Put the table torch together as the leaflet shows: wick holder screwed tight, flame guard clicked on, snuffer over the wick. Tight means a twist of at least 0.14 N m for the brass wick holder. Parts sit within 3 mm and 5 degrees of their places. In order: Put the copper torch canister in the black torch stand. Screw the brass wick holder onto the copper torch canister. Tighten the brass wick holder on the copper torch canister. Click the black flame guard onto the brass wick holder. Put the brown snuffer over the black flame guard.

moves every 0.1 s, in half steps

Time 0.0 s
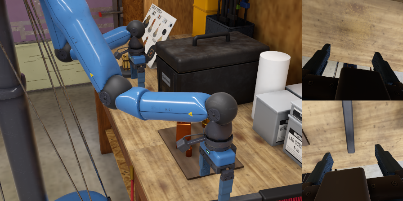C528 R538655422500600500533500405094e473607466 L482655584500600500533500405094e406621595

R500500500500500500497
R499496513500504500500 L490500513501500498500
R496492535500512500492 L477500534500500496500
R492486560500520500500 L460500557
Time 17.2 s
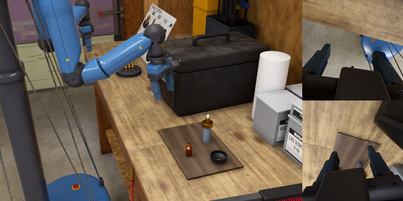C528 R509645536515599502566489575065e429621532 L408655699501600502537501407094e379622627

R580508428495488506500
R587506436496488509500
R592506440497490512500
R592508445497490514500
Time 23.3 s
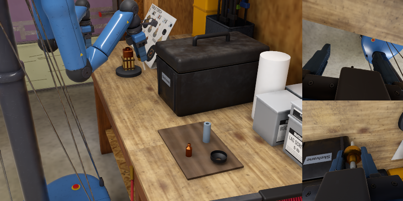C528 R485634606518596520453491588037e431620543 L408655699501600502537501407094e379622627

R465496603499474502500
R463494602497474501500
R462492601497474501500
R458488600497472501500
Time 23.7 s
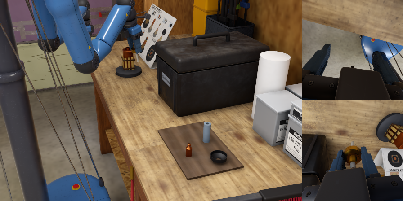C528 R478632628513597521437492577037e435617557 L408655699501600502537501407094e379622627

R454484598497470501500
R456484599495472502500
R465486599491476505500
R473488600486480506500
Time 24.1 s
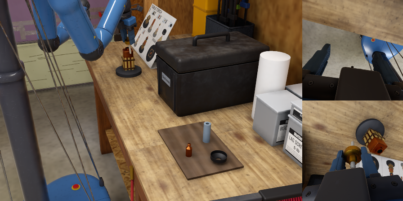C528 R469629646508598519424494564037e438610574 L408655699501600502537501407094e379622627

R482492600480482508500
R489496590479486507500
R492496581479488507500
R492498567487490505500
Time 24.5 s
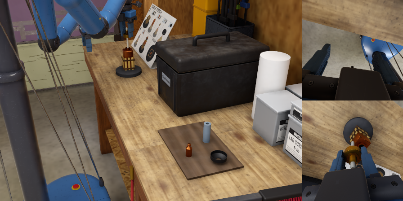C528 R466628669500600501416500554037e442593595 L408655699501600502537501407094e379622627

R493498555497492501500
R496500531
R497498510
hold
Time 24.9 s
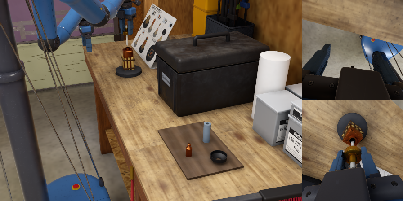C528 R465628677500600500414500551037e442585602 L408655699501600502537501407094e379622627

hold
hold
hold
hold
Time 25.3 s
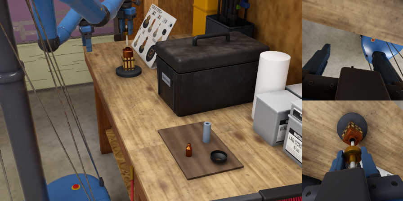C528 R465628677500600500414500551037e442585602 L408655699501600502537501407094e379622627

R502500501
R502500501
hold
hold
